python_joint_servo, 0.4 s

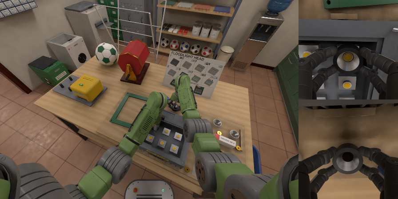R joints 0 29 25 40 142 114 77, 627 -195 44, 0 0 -100, 41 91 0, 33, tips 19 -25 146, 18 24 145, -18 27 146, -18 -28 146. L joints -32 -6 58 54 130 134 -42, 456 -38 90, 0 0 -100, 91 -41 0, 36, tips 18 26 146, 18 -26 147, -18 -27 146, -18 26 146. Torso joints 809. Base. Head 0 52. Camera 110 -1 789, 62 0 -79, 0 -100 0
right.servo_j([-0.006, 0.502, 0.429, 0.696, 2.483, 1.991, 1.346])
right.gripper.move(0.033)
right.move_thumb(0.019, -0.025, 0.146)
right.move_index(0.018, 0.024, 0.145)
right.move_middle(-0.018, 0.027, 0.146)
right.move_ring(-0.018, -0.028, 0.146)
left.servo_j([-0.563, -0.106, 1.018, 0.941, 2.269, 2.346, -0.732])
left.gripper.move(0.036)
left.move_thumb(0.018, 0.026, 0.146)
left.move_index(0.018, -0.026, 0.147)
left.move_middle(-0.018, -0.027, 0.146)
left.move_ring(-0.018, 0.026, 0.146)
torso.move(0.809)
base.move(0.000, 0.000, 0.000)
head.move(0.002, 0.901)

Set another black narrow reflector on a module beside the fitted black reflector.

right.servo_j([-0.006, 0.466, 0.535, 0.721, 2.404, 2.134, 1.267])
right.gripper.move(0.018)
right.move_thumb(0.018, -0.022, 0.145)
right.move_index(0.018, 0.019, 0.145)
right.move_middle(-0.018, 0.018, 0.144)
right.move_ring(-0.018, -0.018, 0.143)
left.servo_j([-0.563, -0.106, 1.017, 0.940, 2.269, 2.346, -0.732])
left.gripper.move(0.021)
left.move_thumb(0.018, 0.022, 0.145)
left.move_index(0.019, -0.020, 0.145)
left.move_middle(-0.017, -0.021, 0.145)
left.move_ring(-0.017, 0.021, 0.145)
